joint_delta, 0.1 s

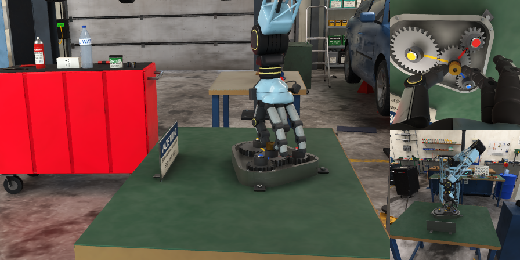R joints -7 65 -48 122 86 45 165, 493 -278 86, 0 5 -100, -4 100 5, 27, tips 0 -26 176, 30 95 176, 0 24 178, -30 95 176. Torso joints 740. Camera 1228 838 446, -40 -88 -24, -91 42 -3

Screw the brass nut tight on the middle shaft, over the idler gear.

R500500500500501499504499t500500499i500500500m500500499r500500500
